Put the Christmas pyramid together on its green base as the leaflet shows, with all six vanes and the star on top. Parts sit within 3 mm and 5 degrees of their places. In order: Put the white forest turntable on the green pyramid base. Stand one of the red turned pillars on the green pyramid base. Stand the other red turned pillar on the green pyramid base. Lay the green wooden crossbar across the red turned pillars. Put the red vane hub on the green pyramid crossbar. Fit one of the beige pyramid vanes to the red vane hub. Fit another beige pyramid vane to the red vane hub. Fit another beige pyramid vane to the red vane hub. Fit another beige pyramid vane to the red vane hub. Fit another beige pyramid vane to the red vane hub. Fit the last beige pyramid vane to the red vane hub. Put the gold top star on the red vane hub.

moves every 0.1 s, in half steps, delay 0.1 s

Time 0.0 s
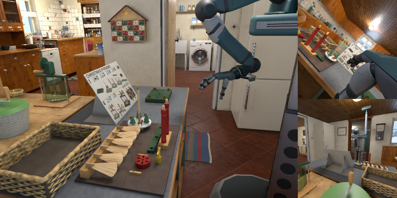C520 R577581494453588495412453501096t515488623i523605624m506606625e564485497

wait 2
Ri501500500
Ri502500500m501500500
Rm502500500
Rm502500500
hold
Ri501500500
hold
Rt500501500i500498501m500499500
R486494496502498499500t500503501i500495501m500498500
R465482490505494496500t500514503i500490502m500492500
R440470481509490495500t500507501i500494500m500495500
R419462475513486494500t500505500i500496500m500494500
R410456473515484493500t500501499i500498499m500495500
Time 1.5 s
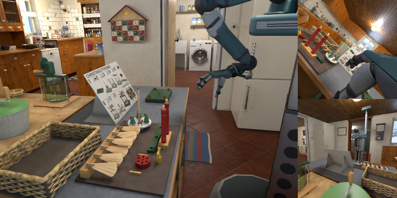C520 R572579492455589495411454497089t515496625i524598626m506601625e563475495

R408454472517484493500t500504500i500495500m500494500
R410454471516486491500t500504500m500489500
R410454471514486491500t500505500i500494500m500494500
R410454471515486493500t500511500i500490500m500489500
R408456472515486493500t500511500i500495500m500494500
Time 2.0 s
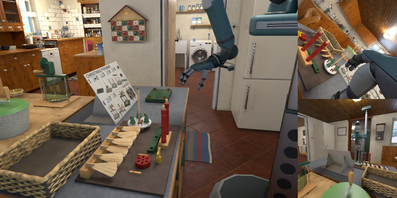C520 R546567485461592503410463478073t515502625i524591626m506589625e566444490

R408456472515486493500t500510500i500489500m500489500
R410454471515486493500t500509500i500494500m500494500
R410456471515486493500t500509500i500489500m500493500
R410460473515488493500t500507499i500497499m500496499
R410466473513488494500t500503500i500495500m500495500
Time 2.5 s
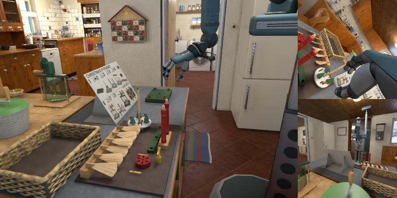C520 R523556478466593511412472462046t515517625i524577626m506578625e573426488

R412476473513488494500t500503500i500496500m500495500
R414484472513488494500t500503500
R416492472513488496500t500508498i500497499m500497499
R425496475511488496500t501518495i499492498m500492497
R438498482510490497500t500504500i500497500m500498500
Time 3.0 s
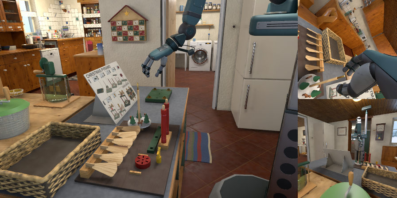C520 R500550471469593519415483450033t515524624i524571625m506571625e574425486

R459500488506494498500t500506499i500495499m500496499
R476500491504496499500t499490503i501504501m500504502
R490500495
hold
hold
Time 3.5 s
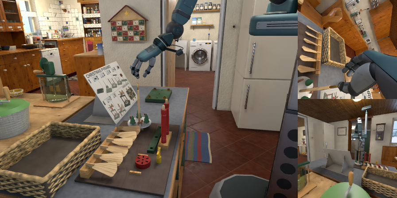C520 R490550468471593523418488444028t515527624i524569625m506570625e572429485

R500498500
R500502500
R500514500e500514500
R500528500e500530500
R500542500e500542500
R500550500e497548499
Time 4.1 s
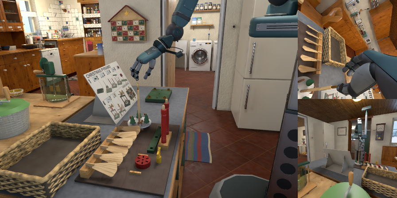C520 R490554468470593523418487444032t515524625i524570625m506571625e572432485

R500552500e496550499
R501546502e498544501
R501542502e500542500
R500540500e500542500
R500540500e500542500
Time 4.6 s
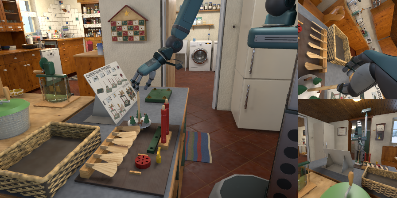C520 R489566468470593523418487444032t515524625i524570625m506571625e572444485

R500540500e500540500
R503540501e500540500
R502538499e502540499
R500542500e502542499
R500544500e500544500
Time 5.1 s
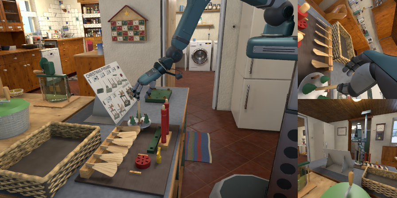C520 R489576468470593523418487444032t515524625i524570625m506571625e572455485

R500538500e503540501
R500526500e504528501
hold
hold
hold
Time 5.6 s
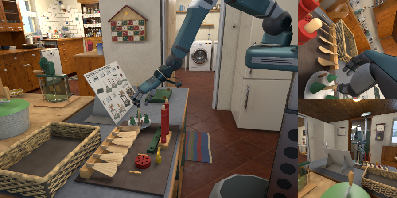C520 R489585468470593523418487444032t515524625i524570625m506571625e572463485

hold
hold
R496506508m500499500
R492510515502502499500t500501500i500499500
R488516521
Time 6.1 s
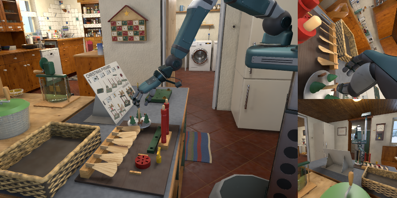C520 R489585469470593523418487445032t515524625i524570625m506570625e572463485

R486518521503502501500t500502500i500501500
R487516519i500499500m500499500
R490510514
R494506508
R497502505500500500500
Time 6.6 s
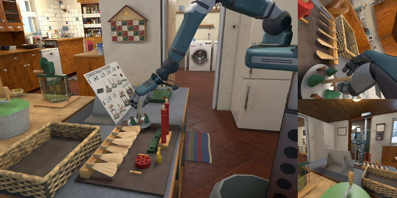C520 R486589474470592525417488446029t515525625i524569625m506569625e570467487

hold
Rt500506500i500496500m500495500
hold
Rt500506500i500496500m500495500
Rt500505500i500496500m500495500
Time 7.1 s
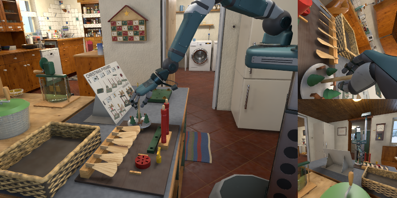C520 R486589474470592525417488446020t515530625i524565625m506565625e569468488

Rt500505500i500496500m501495500
Rt500505500i500496500m501495500
Rt500505500i500495500m500495500
Rt500505500i500495500m500494500
Rt500506500i500495500m500494500
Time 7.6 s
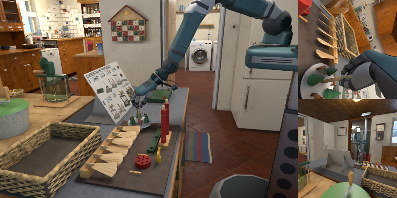C520 R486589474470592525417488446006t515537625i524559625m507557626e569468488

Rt500501499i500495500m500499499
Rt500506498i499499499m500498498
Rt501511496i499497498m499496497
Rt501514495i498496498m499494497
Rt501511496m499495498
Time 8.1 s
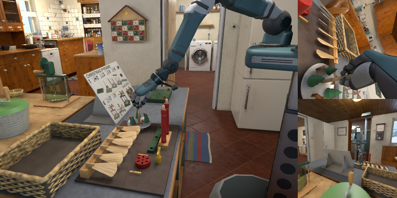C520 R486589474470592525417488446002t515540624i524557625m506555625e569468488

R500498500t501509497
R500494500
R500490500
R500486500
R500482500
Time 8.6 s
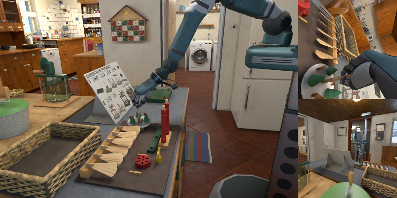C520 R485588474470592525417488446000t515541624i524558626m506554625e570467488

R501478502
R501474502t501510497i499493498
R501474502t501511496i499492497
R500478500t501512496m500495498
R500484500
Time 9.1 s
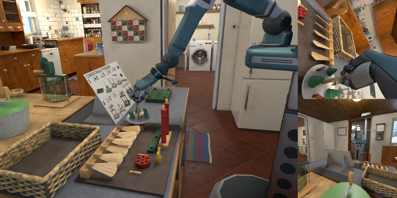C520 R486582474470592525417488446000t515541624i524557625m506554625e572463488

R500490500m500496498
hold
hold
hold
R506496527500504500500
R515494554500510500500
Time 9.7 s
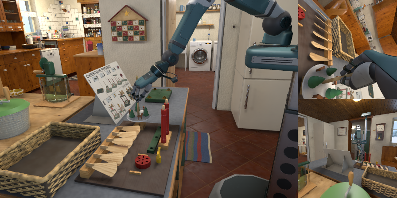C520 R485580474470592525417488446000t515541624i524557625m506553625e573461488

R521494581498516501500
R526494597498518501500
R527494607500520500500
R527492609500520500500
R527492609497522499500
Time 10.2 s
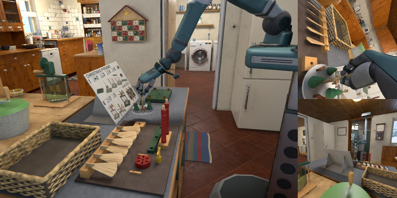C520 R491579494473592528411487457000t515541624i524557625m506553625e574457497

R527492609497522499500
R527494609500522500500i498492497m500497499
R528494611500522500500
R526492611500522500500
R528492611500522500500
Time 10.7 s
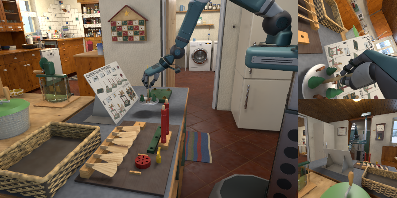C520 R498577521479593531404487476000t515541624i524557625m506553625e577453510

R528492611498522501500
R527492609498524501500
R527492609498522501500
R528492611500522500500
R528492611500522500500
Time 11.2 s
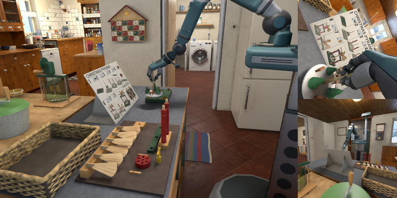C520 R505575549486593533401486496000t515541624i524557625m506553625e581451523

R530492610500522500500
R530492610498522501500
R529492608498522501500
R529498606500520500500
R526504597501518502500
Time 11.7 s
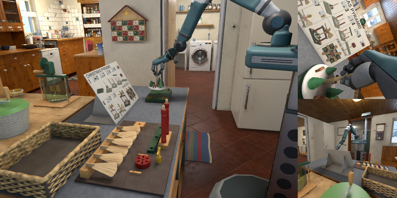C520 R512573576492594534402486516000t514541624i524557625m506553625e586452535

R519522567500512500500t502512496i497491497
R511538534500506500500
R505540511
R503530503
R501518502
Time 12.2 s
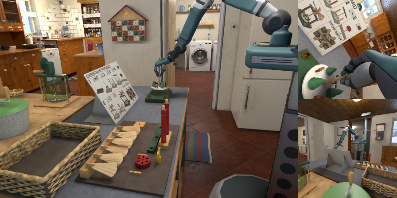C520 R516580591495594534404486525000t514541624i523557625m506553625e586458543

R500510500
R499504498
hold
hold
hold
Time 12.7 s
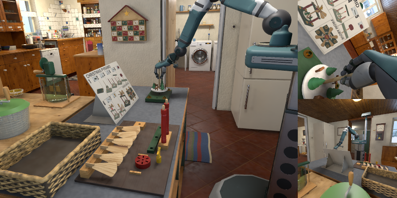C520 R516583591495594534404486525000t514541624i523557625m506553625e585460544

R500500500
R499502498
R499504498
R499506496
R499506496
R499506498
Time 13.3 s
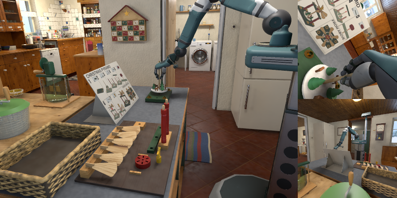C520 R516583590495594534404486525000t514541624i523557625m506553625e585461544

R500506500
R500508500
R500510500
R500510500
R501510502
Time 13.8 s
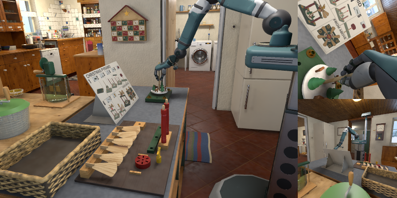C520 R516586590495594534404486525000t514541624i523557625m506553625e584463544

R501512502
R500512500
R502512499
R502510499
hold
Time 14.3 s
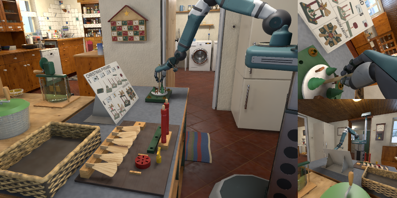C520 R516589590495594534404486525000t514541624i523557625m506553625e583465545

R500502500
Rt503511496i498490496m500498499
hold
Rt502507498i499494498
Rt500501500i500499500m500499500
Rt500498500i500502500m500502500
Rt500497500i500504500m500504500
Rt500491500i500508500m500509500
Rt501487499i500512499m500514500
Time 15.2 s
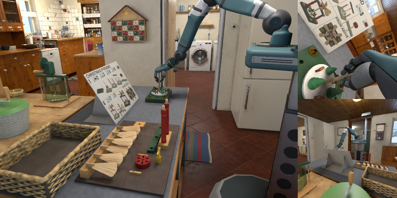C520 R516589590495594534404486525005t514538624i524561625m506556625e583466545

Rt501490500i500508500m500513500
Ri500501500m501506500
Rm501500500
Ri500497500
hold
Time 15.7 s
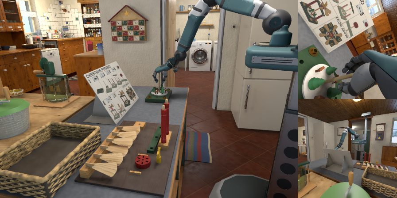C520 R516589590495594534404486525025t515527624i524567625m507567625e583466545

hold
R495492485498498501500
R491484465497498503500
R489476443497494503500
R490474426496492501500i500501500
R493476408497486499500
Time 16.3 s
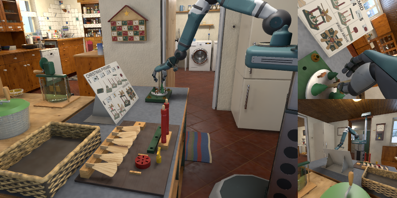C520 R515587584493594533404485523025t515527624i524566625m507567625e582462542

R501480395499482498500t500499500m500501501
R506482389499480498500
R505480388499480498500i500501500m500501500
R505482388499478498500t500499500
R504482386501478497500t500499500i500502500m500501500
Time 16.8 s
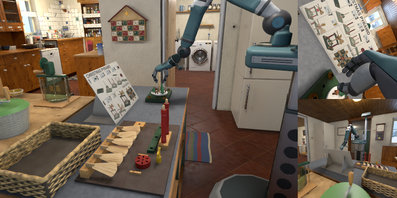C520 R515581558489595531401486508027t515526625i524567625m507568626e582453529

R506484385501476496500i500501500
R506482385501476496500t500498500i500501500m500502500
R506482385501476497500
R506482385499476498500i500501500
R504482386501474497500i500501500
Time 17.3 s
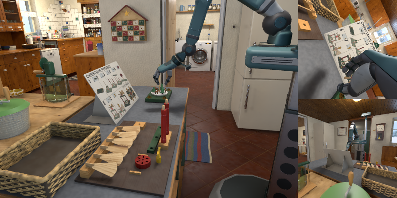C520 R517576529485595529402488487030t515524625i524569625m507569625e583446515

R504482386501474497500t501499500i500502500m500501500
R506482385501474497500i500501500
R508482384501474497500t500498500i500501500m500502500
R508482384501474497500
R506482385501474497500i500501500
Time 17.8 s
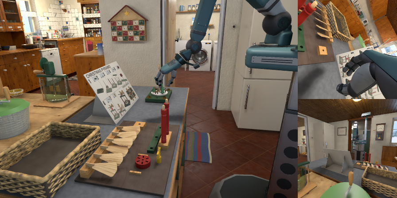C520 R518572500480594527407491464033t515523624i524571625m507571625e586441501

R506482385501474497500t500499500i500501500
R508482383501474497500t500499500i500502500m500501500
R508482383502474499500i500501500
R508482384502474499500t500498500i500501500m500501500
R508482384502474499500
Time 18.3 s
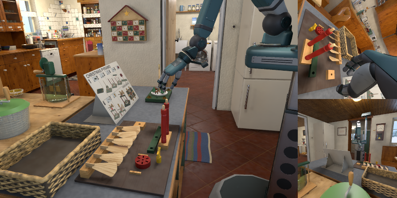C520 R519567471476594523418493443036t515522624i524573625m507572625e590438488

R508482384502476499500i500501500m500501500
R508482384502476499500i500501500
R510482384501476497500t500499500i500502500m500502500
R510482384501476497500i500501500
R509484388502478499500t500498500i500501500
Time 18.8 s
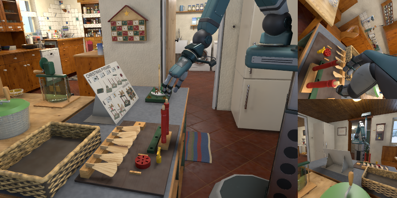C520 R521562443472594519433496426039t515520624i524574625m507574625e594438476

R502504403503480501500
R493528425505482503500
R482556470505490503500
R477568513504498505500
R479564534504500505500
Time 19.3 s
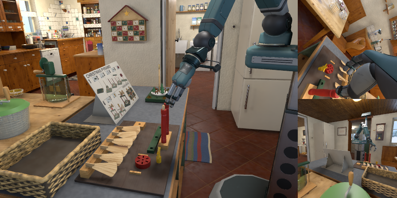C520 R519566422469593519446499416042t515518624i524575625m507575625e592445467

R485550532503502503500
R489530520
R493516513
R496506508501500502500
hold
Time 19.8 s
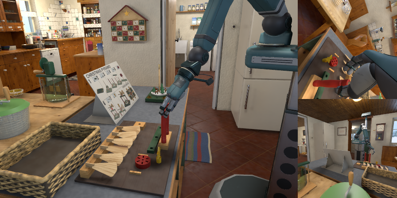C520 R516578428467592521445499416042t515518624i524575625m507575625e586452466

hold
hold
R497510503
R492520507t500501500
R488528510502502499500
R488532510i500499500
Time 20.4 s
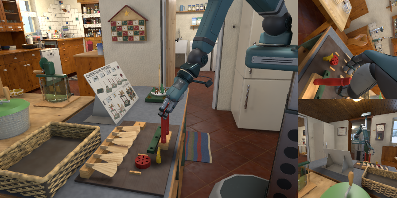C520 R515580429466592521445499416042t515518624i524575625m507575625e584454466

R490528507t501505499i500497499m499497499
R492522507501500502500t500501500i500499500m499500500
R495510504t500504500i500498500m500498500
Rt500499500i500500501m500500501
R500500500t500499500
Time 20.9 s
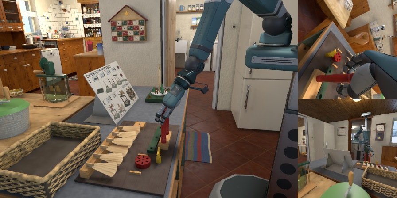C520 R512586431466591523445500417037t515521624i524573625m506574625e581460466

Rt500504500i500495500m500495500
Rt500504500i500493499
Rt500504500m500494499
Rt500504500i500495500m500495500
Ri500496500m500495500
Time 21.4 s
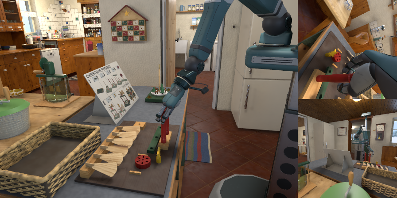C520 R512586431466591522445500417028t515525624i524567625m506568625e581460466

Rt500504500i500496500m500495500
Rt500504500i500495500m500495500
Rt500504500m500495500
Rt500499500i500501500m500495500
Rt500501500i500499500m500499500
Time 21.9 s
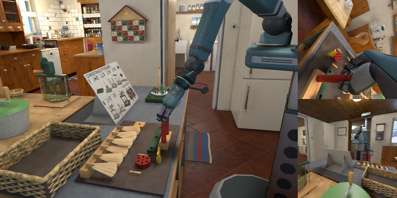C520 R512586431466591522445500417017t515529625i524561626m506561626e581460466

Rt501507498i499496499m500498499
Rt501514496i499493498m500496497
Rt501512497
R500496500m500495498
R500490500t501511497
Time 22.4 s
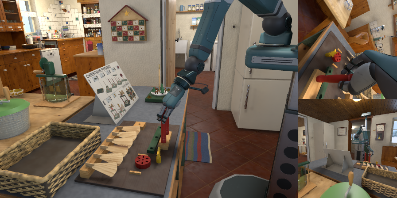C520 R512586431466591522445500417015t515530624i524561625m506560625e581460466

R501484502i499494498
R501482502t501512497
R500478500
R500474500
R500474500t501513496i498493498m499494497
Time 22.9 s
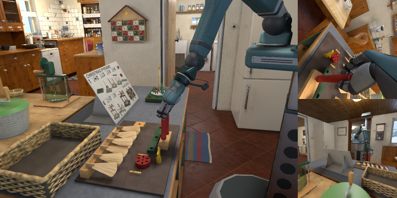C520 R512582431466591522445500417015t516531624i524561625m507560625e582457467

R501478502
R501484502
R500490500
Rt500513496
hold
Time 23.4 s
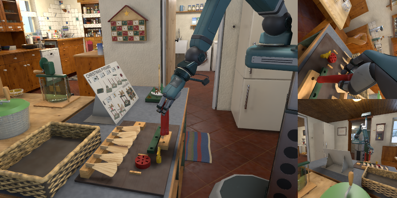C520 R512577431466591522445500417014t516531624i523561625m506560625e584453468

Rt500514496i499492498
Rt501514496
R498496501i499491497m500493497
R489476497t501515496
R477454494500502500500
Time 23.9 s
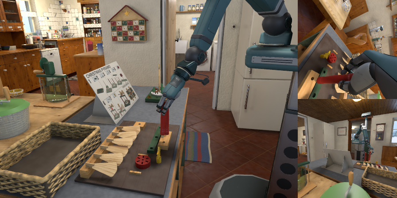C520 R512577431466591523445500417014t515531624i524560626m506560625e584453468

R468434510499504498500
R463426535499510498500
R473444567500514500500
R487470592500516500500
R497492606499518498500
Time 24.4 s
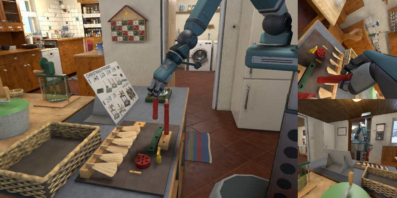C520 R505562440468592525438500421014t515531624i524560625m506560625e588445474

R500502609499520498500
R501508611500520500500
R501508613500522500500
R504508614499522498500
R503506612499522498500
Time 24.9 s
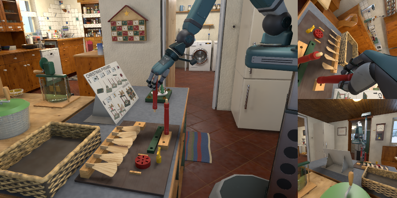C520 R505563467474592529425500434014t515531624i524560625m506560625e588441485

R503506612500522500500
R504508614500522500500
R504508614500522500500
R503506612499522498500
R503506612499522498500
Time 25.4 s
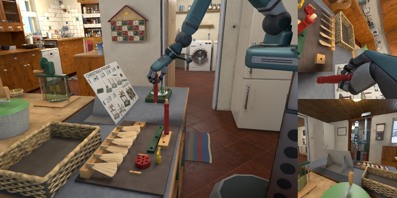C520 R506565493480592533414500449014t515531624i524560625m506560625e587440497

R504508614500524500500
R504508614500524500500
R504506614500522500500
R504506614500522500500
R505508611500522500500
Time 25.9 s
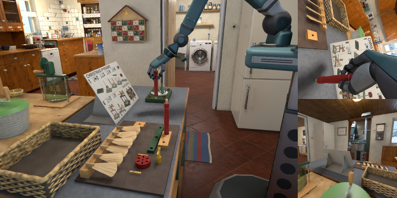C520 R507567524489593536405500469014t515531624i524560625m506560625e586441509

R505508611499522498500
R504506614500522500500
R506506613500522500500
R508508613500522500500t502515495
R506510607500520500500
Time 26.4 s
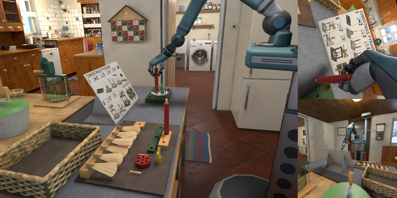C520 R509569552497593536401501489014t515531624i524560625m506560625e586445522

R505518597500518500500
R504530566500512500500
R504542532
R501540510
R501530502
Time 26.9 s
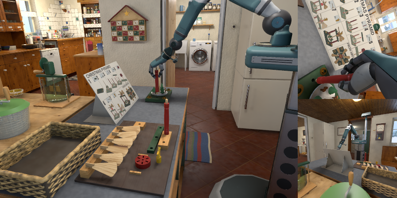C520 R510575569501593536400501500014t515531624i524560625m506560625e584452532

R502518499
R502510499
hold
hold
hold
R500502500
